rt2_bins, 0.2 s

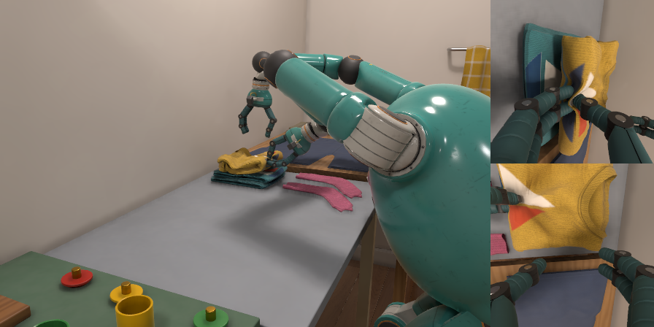R 647 -170 150, 10 1 -100, 98 18 10, 67, tips 0 -43 146, 12 42 147, -12 42 147. L 542 -100 78, 78 14 -61, 60 9 80, 0, tips 0 8 146, 12 -6 147, -12 -5 147. Base. Camera -163 1045 425, 56 -79 -26, -82 -58 -1

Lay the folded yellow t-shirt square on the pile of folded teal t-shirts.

0 128 128 128 128 128 128 118 128 128 128 128 128 128 128 128 128 125 128 129 129 124 128 255 128 128 128 128 128 128 128 128 128 128 128 128
